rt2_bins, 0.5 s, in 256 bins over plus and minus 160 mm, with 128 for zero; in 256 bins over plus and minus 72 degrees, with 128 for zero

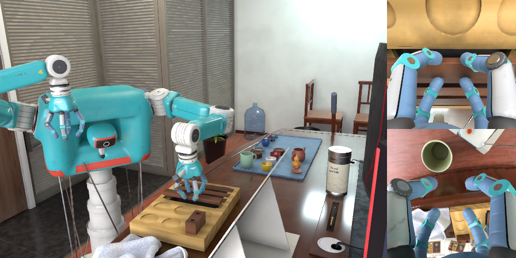R 310 -137 280, -1 0 -100, 24 97 0, 51, tips 0 -32 123, 32 0 123, 0 32 123, -32 0 123. L 499 206 67, -8 10 -99, -9 -99 -9, 36, tips 0 24 122, 25 0 123, 0 -25 123, -25 0 122. Base. Camera 1415 -215 564, -87 41 -26, 44 90 -3

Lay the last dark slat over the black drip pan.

0 128 128 128 128 128 128 152 128 128 128 128 128 128 128 128 128 128 128 128 128 127 118 128 128 128 213 129 129 129 128 128 128 128 128 128 127 128 127 128 128 128
